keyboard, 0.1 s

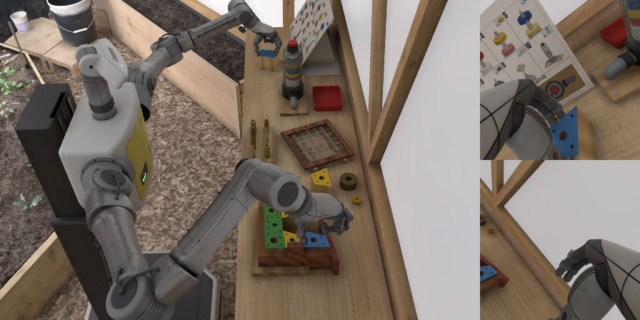R 115 925 733, 0 100 0, 95 0 32, 66, tips 12 10 134, 25 92 135, 7 92 135, -11 43 71. L 34 1196 1922, 0 100 0, -100 0 -7, 52, tips 12 -12 134, 26 -81 135, 6 -79 135, -11 -43 66. Base. Camera 1268, -5 69 73, 100 7 0

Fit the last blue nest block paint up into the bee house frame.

L> x15 ring 0 -1 -2
